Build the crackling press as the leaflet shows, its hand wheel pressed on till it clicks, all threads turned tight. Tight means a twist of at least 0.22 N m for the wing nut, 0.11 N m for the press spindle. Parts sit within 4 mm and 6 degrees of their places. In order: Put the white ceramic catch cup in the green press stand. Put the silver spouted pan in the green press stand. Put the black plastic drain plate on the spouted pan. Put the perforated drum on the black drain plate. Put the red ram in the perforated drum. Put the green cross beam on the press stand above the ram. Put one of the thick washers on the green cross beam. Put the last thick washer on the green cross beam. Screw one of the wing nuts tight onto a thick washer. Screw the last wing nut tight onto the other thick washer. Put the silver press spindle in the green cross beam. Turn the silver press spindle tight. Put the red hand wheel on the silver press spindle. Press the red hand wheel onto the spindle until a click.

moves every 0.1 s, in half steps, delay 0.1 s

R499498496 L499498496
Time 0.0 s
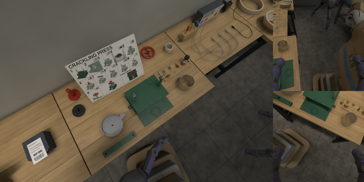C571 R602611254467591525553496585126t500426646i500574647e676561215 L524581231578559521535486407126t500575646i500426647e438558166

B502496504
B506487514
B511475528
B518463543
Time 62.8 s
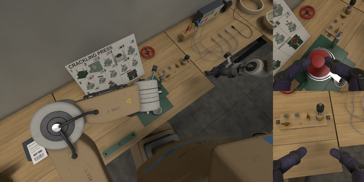C571 R610664341478587545590500543044t500469646i500530647e674590294 L518646314514584553596501473019t500518645i500482646e462571257

L499518498
L499518496502500499500
L499526496
L499538496
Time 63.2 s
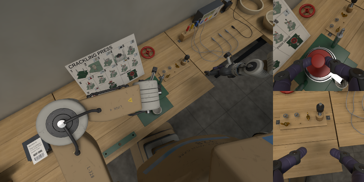C571 R610664341478587545590500543044t500469646i500530647e674590294 L518651314513584553596502473019t500518645i500482646e462575259

L499544496
L499546496
L499544496
L499540496
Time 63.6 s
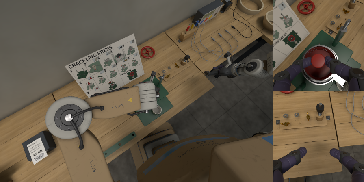C571 R610664341478587545590500543044t500469646i500530647e674590294 L518661314513584553596502473019t500518645i500482646e462581261

L497530497
L499518496
L499504498
hold
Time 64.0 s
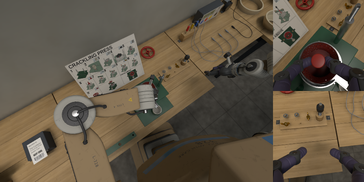C571 R610664341478587545590500543044t500469646i500530647e674590294 L518667314514584553596502473019t500518645i500482646e462585263

L499498496
hold
Lt500481491i500529486
Lt500493498i500511497
Lt500501500i500499500
Lt500503500i500497500
Lt500505500i500496500
Lt500512500i500489500
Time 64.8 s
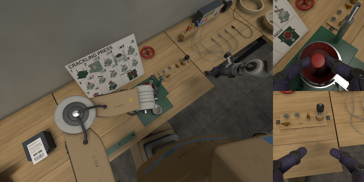C571 R610664341478587545590500543044t500469646i500530647e674590294 L518667314514584553596502473026t500521646i500479647e462585263

Lt500510500
Lt500506500i500493500
hold
L499492498t500505501i500494500
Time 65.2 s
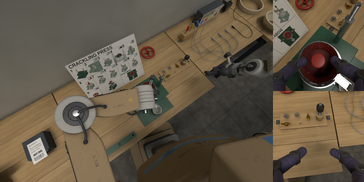C571 R610664341478587545590500543044t500469646i500530647e674590294 L518667314514584553596502473044t500531646i500470647e462585263

L499478498t500511501i500489500
L499462496500498500500t500510500
L504452486499488502500
L508454472497476503500
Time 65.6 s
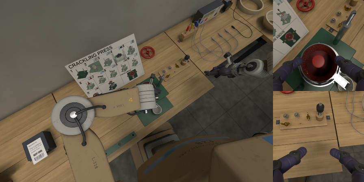C571 R610664341478587545590500543044t500469646i500530647e674590294 L518661314512584553597502476064t500541646i500460647e463581262

L512474448495452504500e592448508
L504500430493430504500e626436502
L470522421490420501500e607446493
L434532418486418496500e551464489
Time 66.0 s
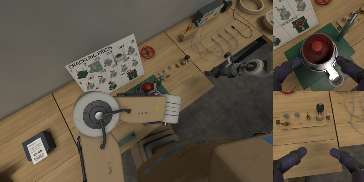C571 R610664341478587545590500543044t500469646i500530647e674590294 L518660302489586549598503517066t500542646i500459647e483569262

L403540420484420490500e490492495
L394542425485422486500e456508499
L402548423490418486500e463510501
L412550414493412490500e476520505
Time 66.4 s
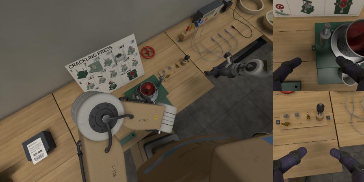C571 R609664341478587545590500543044t500469646i500530647e674590294 L497669286474592530574499567066t500542646i500459647e478568261

L430554406496406499500e499536517
L446558401497402505500e510554526
L458562402497400511500e524568530
L466564400496400514500
